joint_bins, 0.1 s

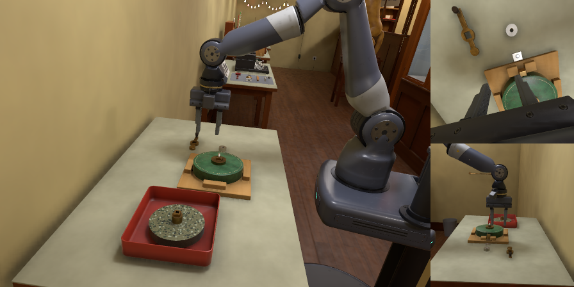R joints -10 33 82 1 64 -92, 521 81 102, 0 1 -100, -98 -19 -1, 46. Torso joints 481. Base. Camera 277 889 440, 24 -88 -41, -95 -29 8

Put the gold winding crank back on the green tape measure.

136 135 120 128 129 120 107 128 128 128 128
